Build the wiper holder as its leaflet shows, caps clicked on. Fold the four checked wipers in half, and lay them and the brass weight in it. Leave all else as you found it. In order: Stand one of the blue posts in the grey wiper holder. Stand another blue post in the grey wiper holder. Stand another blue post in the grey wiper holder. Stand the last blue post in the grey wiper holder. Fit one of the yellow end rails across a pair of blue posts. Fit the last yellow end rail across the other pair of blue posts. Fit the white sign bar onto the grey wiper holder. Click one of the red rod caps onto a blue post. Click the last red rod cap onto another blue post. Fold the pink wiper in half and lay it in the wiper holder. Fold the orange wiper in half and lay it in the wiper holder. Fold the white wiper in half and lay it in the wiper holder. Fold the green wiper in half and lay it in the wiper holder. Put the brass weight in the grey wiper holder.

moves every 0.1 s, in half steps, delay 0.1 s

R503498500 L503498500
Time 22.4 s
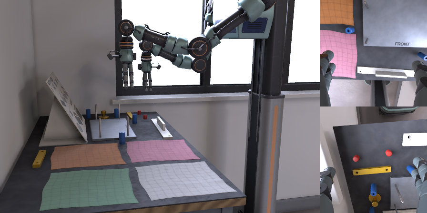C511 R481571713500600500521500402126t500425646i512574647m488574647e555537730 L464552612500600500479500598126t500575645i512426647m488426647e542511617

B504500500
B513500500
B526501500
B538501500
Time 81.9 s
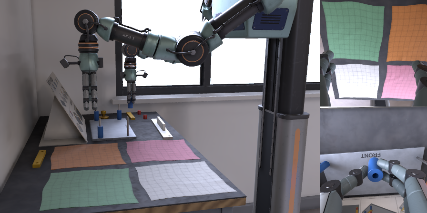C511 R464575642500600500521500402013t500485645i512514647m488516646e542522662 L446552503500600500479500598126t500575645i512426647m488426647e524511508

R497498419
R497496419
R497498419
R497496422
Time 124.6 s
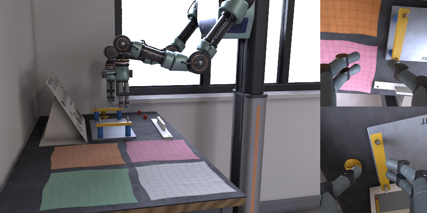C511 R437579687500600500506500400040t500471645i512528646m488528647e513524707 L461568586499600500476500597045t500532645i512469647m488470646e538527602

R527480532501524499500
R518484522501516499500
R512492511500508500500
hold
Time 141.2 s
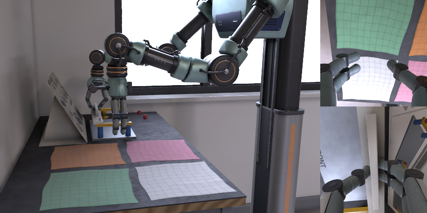C511 R425584638495600499403495477006t500489644i512512646m488512646e507518641 L468568489499600500473500596045t500532645i512469647m488470646e545527506

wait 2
Rt500514494i500487495m500487495
Rt500501500i500499500m500499500
Rt500499500i500501500m500501500
R503500503t500497500i500502500m500502500
Rt500497499i500503499m500503499
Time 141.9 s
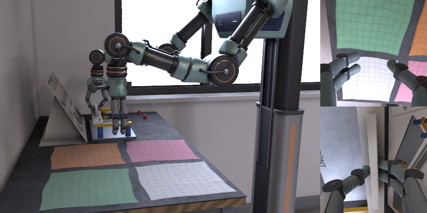C511 R425584638495600499403494477009t500487645i512513647m488513647e508518641 L468568489499600500473500596045t500532645i512469647m488470646e545527506

Rt500493500i500507500m500507500
Rt500489500i500511500m500511500
Ri500509500
Rt500493500
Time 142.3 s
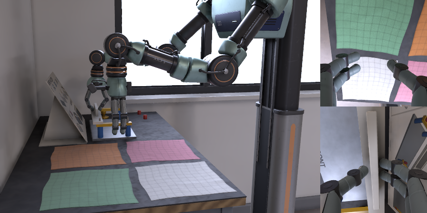C511 R425584638495600499403495477022t500481645i512519647m488519646e508518641 L468568489499600500473500596045t500532645i512469647m488470646e545527506

Rm500502500
hold
hold
R501482499t500497500i500503500m500503500
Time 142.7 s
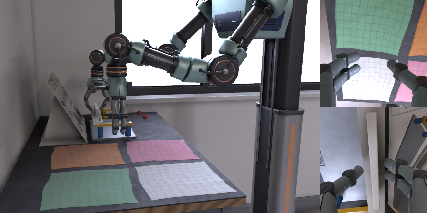C511 R425584638495600499403494477034t500474645i512525646m488525646e508518641 L468568489499600500473500596045t500532645i512469647m488470646e545527506

R501466499
R503450500
R507442504
R515448516
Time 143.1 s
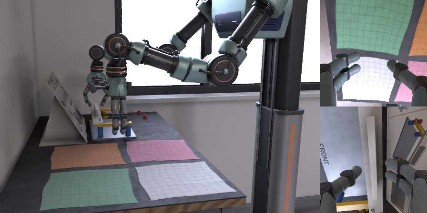C511 R425577638494600499403494477039t500471645i512527646m488528647e508518642 L468568489499600500473500596045t500532645i512469647m488470646e545527506

R526464534
R534482552500500497500
R541496563
R544504568500500497500
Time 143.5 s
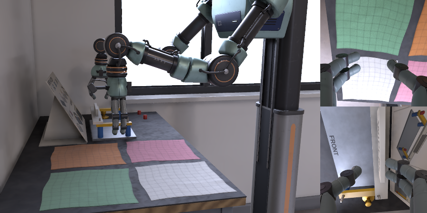C511 R430571646495600499403495477040t500471645i512528646m488528647e511520649 L468568489499600500473500596045t500532645i512469647m488470646e545527506

R547506568500502497500
R547504568
R547504568
R547504568500500497500
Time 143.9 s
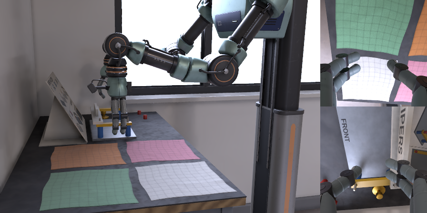C511 R438572660496600499403496478040t500471645i512528646m488528647e519521661 L468568489499600500473500596045t500532645i512469647m488470646e545527506

R545504567
R544504568501502499500
R544504568501502499500
R545504567
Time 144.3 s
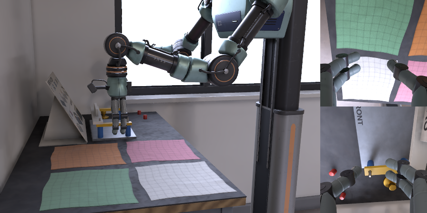C511 R447574674498600500402498478040t500471645i512528646m488528647e528519675 L468568489499600500473500596045t500532645i512469647m488470646e545527506

R547504568500500497500
R547504568
R542506567500502497500
R539512567
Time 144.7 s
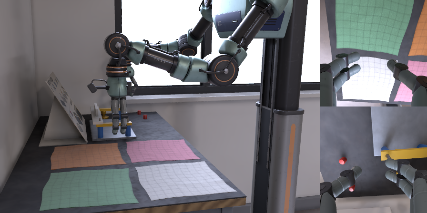C511 R456575688499600500402499478040t500471645i512528646m488528647e535512687 L468568489499600500473500596045t500532645i512469647m488470646e545527506

R534520565
R529528566
R524534567
R522536565
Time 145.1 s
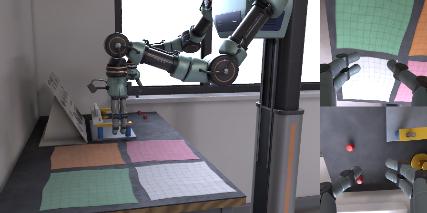C511 R462580702500600499402500479040t500471645i512528646m488528647e540506694 L468568489499600500473500596045t500532645i512469647m488470646e545527506

R522536565
R522536565
R522536565
R521534561
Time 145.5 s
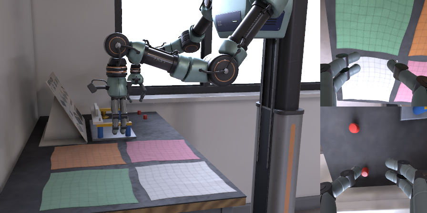C511 R466588716500600499402500479040t500471645i512528646m488528647e540506694 L468568489499600500473500596045t500532645i512469647m488470646e545527506

R519530557
R515524543
R512516532
R508508518
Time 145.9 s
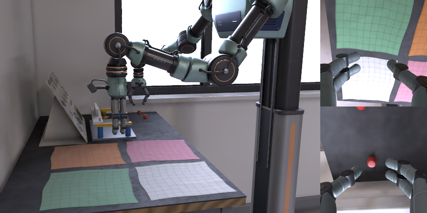C511 R469595727500600499402500479040t500471645i512528646m488528647e535507691 L468568489499600500473500596045t500532645i512469647m488470646e545527506

hold
hold
R504496498
Rt500503500i500496500m500496500
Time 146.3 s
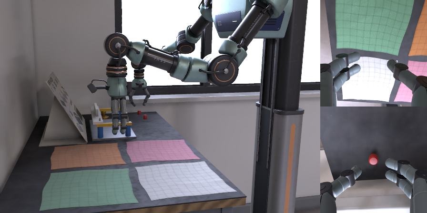C511 R470596728500600500402500479040t500471645i512528646m488528647e533507690 L468568489499600500473500596045t500532645i512469647m488470646e545527506

R504504498i500497500m500497500
R503512497t500512497i500490498m500490498
R503522497t500502500i500498500m500498500
R504528498t500511497i500491498m500491498
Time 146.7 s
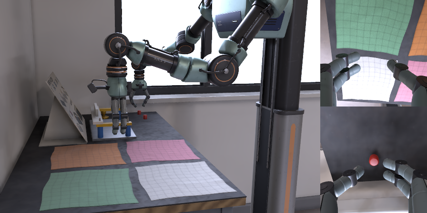C511 R470598728500600499402500479027t500478644i512522646m488522646e533508689 L468568489499600500473500596045t500532645i512469647m488470646e545527506

R504532498t500496502i500503501m500503501
R505532497
R505526497
R505518497
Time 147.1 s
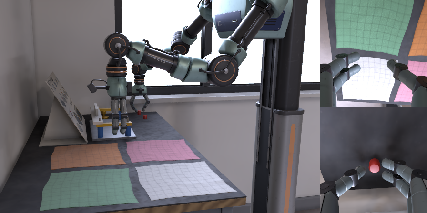C511 R471605728500600499402500479029t500476645i512523646m488523646e526509685 L468568489499600500473500596045t500532645i512469647m488470646e545527506

R503508497503500500500
hold
hold
hold
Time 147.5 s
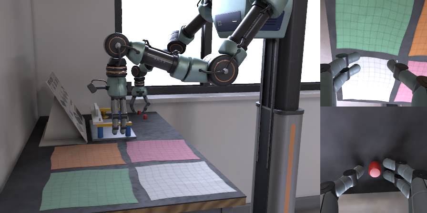C511 R470607728500600500402500479032t500475645i512524646m488524647e522508682 L468568489499600500473500596045t500532645i512469647m488470646e545527506

hold
hold
R505494497
hold
hold
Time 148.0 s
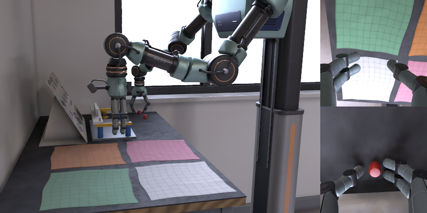C511 R471607728500600501402501479032t500475645i512524646m488524647e523509682 L468568489499600500473500596045t500532645i512469647m488470646e545527506

hold
hold
Rt500504500i500496500m500496500
Rt500505500m500495500
Rt500505500i500495500m500495500
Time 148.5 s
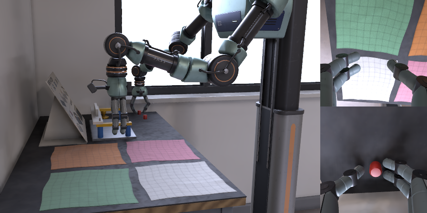C511 R471607728500600500402500479029t500477646i512522646m488523647e524509683 L468568489499600500473500596045t500532645i512469647m488470646e545527506

Rt500505500i500495500m500495500
Rt500505500i500496500m500495500
Rt500505500i500495500m500495500
Rt500505500i500495500m500495500
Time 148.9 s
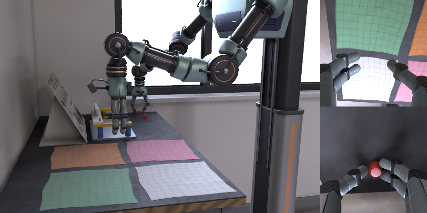C511 R471607728500600500402500479017t500483645i512517646m488517647e524509683 L468568489499600500473500596045t500532645i512469647m488470646e545527506

Rt500505500i500495500m500495500
Rt500500499i500499500m500495500
Rt500509496i500493497m500493497
Rt500519491i500486494m500487494
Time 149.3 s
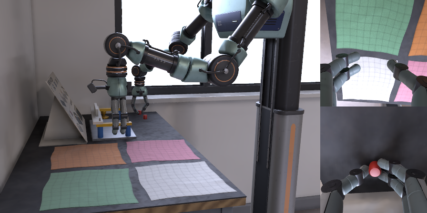C511 R471607728500600500402500479012t500484646i512515647m488513647e524509683 L468568489499600500473500596045t500532645i512469647m488470646e545527506

Rt500523488i500483492m500484492
Rt500518492i500487495m500488495
Ri500486494
hold
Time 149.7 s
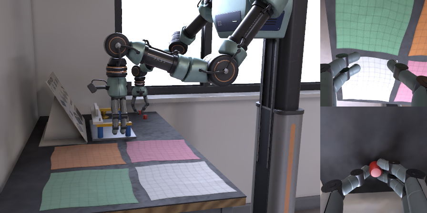C511 R471607728500600500402500479008t500487644i512514646m488512646e524509683 L468568489499600500473500596045t500532645i512469647m488470646e545527506

Rm500487494
hold
R503494497
R501482499
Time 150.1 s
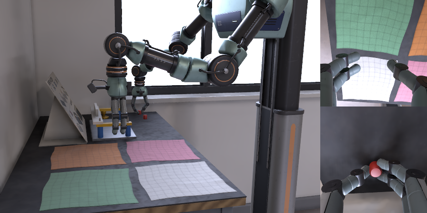C511 R471607728500600500402500479008t500487645i512514646m488512646e524509683 L468568489499600500473500596045t500532645i512469647m488470646e545527506

R503466500
R503450497
R499440489
R488438471
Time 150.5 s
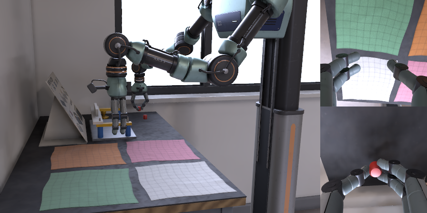C511 R470600728500600501402500479008t500487645i512514646m488512646e531509687 L468568489499600500473500596045t500532645i512469647m488470646e545527506

R479444457t500520490i500483493m500485493
R473448446t500521489m500484493
R470450444t500523488i500481491m500482492
R468454442
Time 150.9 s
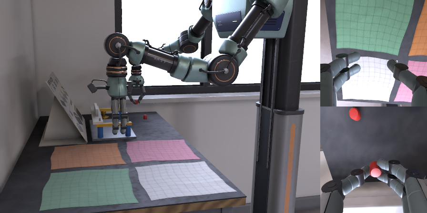C511 R466589719500600501402500479008t500488645i512513646m488512646e537507692 L468568489499600500473500596045t500532645i512469647m488470646e545527506

R468458442
R465466440
R464474436
R462484434
